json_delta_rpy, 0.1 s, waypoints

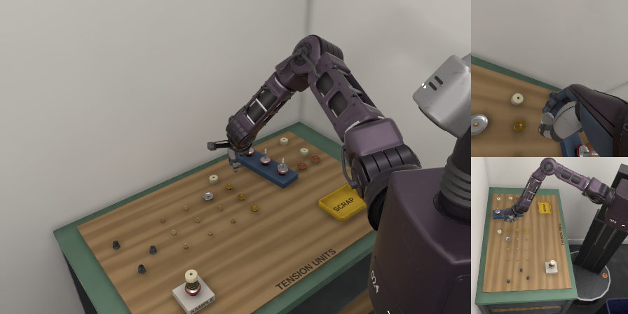R 276 -629 90, 0 0 -100, -2 -100 0, 20, tips 11 23 104, 20 52 105, 4 58 105, -9 36 47, -18 35 43. Base. Camera 377 370 837, -8 -81 -58, -99 12 -2

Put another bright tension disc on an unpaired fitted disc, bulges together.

{"arm": {"position": {"x": -73.0, "y": -56.3, "z": 23.5}, "rotation": {"roll": -0.2, "pitch": 0.2, "yaw": -6.1}, "grip": 0.06, "thumb": {"thumb_x": 1.0, "thumb_y": 13.3, "thumb_z": -3.3}, "index": {"index_x": -1.0, "index_y": -5.2, "index_z": -1.6}, "middle": {"middle_x": 1.0, "middle_y": -9.0, "middle_z": -3.0}, "ring": {"ring_x": -0.1, "ring_y": -0.1, "ring_z": 0.0}, "little": {"little_x": 0.4, "little_y": -0.6, "little_z": 0.3}}, "base": {"forward": -0.1, "left": -0.1, "turn_left": 0.0}}
